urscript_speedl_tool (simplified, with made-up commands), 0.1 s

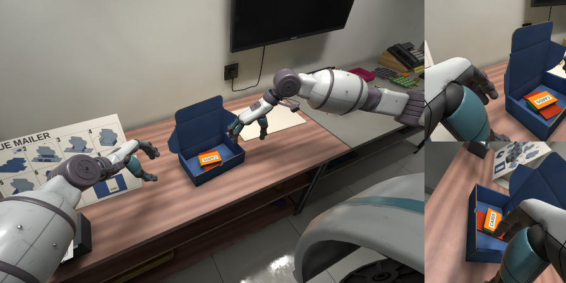R 127 576 618, -1 100 0, -99 -1 -13, 92, tips 21 2 153, 30 114 155, 6 114 154. L -220 535 448, 48 85 21, 12 17 -98, 70, tips 22 -13 153, 30 -103 154, 6 -103 154. Base. Camera 697, -3 69 72, 100 4 0

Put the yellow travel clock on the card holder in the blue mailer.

right: speedl(in_tool([-0.121, -0.174, 0.002, 0.03, 0.02, 0.46]), a=5)
right: rq_move(57)
right: set_thumb([0.000, 0.000, 0.000])
right: set_index([0.000, 0.000, 0.000])
right: set_middle([0.000, 0.000, 0.000])
left: speedl(in_tool([0.000, 0.000, 0.000, 0.00, 0.00, 0.00]), a=5)
left: rq_move(106)
left: set_thumb([0.000, 0.000, 0.000])
left: set_index([0.000, 0.000, 0.000])
left: set_middle([0.000, 0.000, 0.000])
set_base([0.000, 0.000, 0.00])
